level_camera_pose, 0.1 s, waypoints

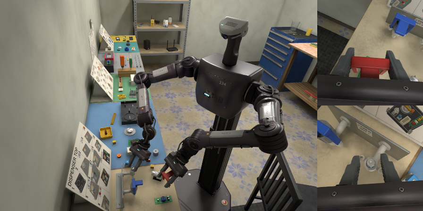R -105 928 722, -41 79 -45, -75 -1 67, 36. L 57 860 599, -57 74 -34, -52 0 86, 54. Base. Camera 1037, 2 58 82, 100 -4 0
R474732431459579455425499567036 L514715400443574466448500586054 B500500500

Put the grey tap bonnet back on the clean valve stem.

R481726440463584460422495562036 L514715400442574466449500586044 B499500500
